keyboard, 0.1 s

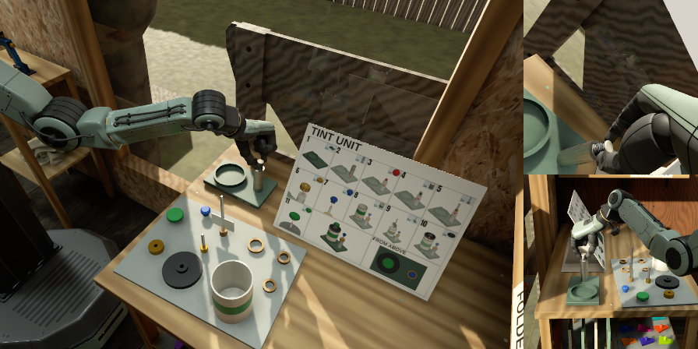R 27 637 707, 28 95 -12, 56 -6 82, 5, tips 20 40 148, 21 74 150, 9 54 78, -13 51 70. Camera 770, 4 70 71, 100 -5 0

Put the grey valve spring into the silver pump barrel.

> x5
